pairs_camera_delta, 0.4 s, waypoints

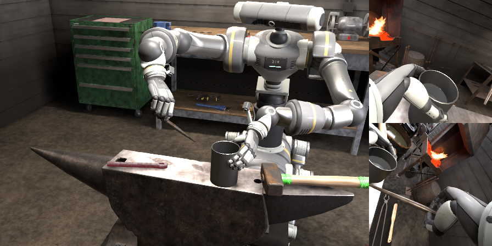R -68 -6 953, -22 95 23, 58 32 -75, 2, tips 15 28 90, 15 47 92, 6 38 53, -8 36 47, -18 35 43. L 130 97 1038, -86 51 7, -16 -40 90, 81, tips 13 11 103, 18 -83 105, 3 -83 105, -10 -81 102, -24 -79 90. Camera 1421, 1 -91 -41

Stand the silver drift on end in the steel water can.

R: position x=+66 y=-37 z=-39 rotation rx=-6.5 ry=-8.3 rz=+6.3 grip=-2 thumb thumb_x=+1 thumb_y=+10 thumb_z=-5 index index_x=+3 index_y=-11 index_z=-7 middle middle_x=+0 middle_y=-1 middle_z=+0 ring ring_x=+0 ring_y=-1 ring_z=+1 little little_x=+0 little_y=+0 little_z=+0 | L: position x=+1 y=+0 z=+0 rotation rx=+0.1 ry=-0.1 rz=+0.0 grip=-14 thumb thumb_x=+0 thumb_y=-7 thumb_z=+2 index index_x=+0 index_y=+8 index_z=+1 middle middle_x=+0 middle_y=+3 middle_z=+0 ring ring_x=+0 ring_y=+3 ring_z=+0 little little_x=+0 little_y=+0 little_z=+0
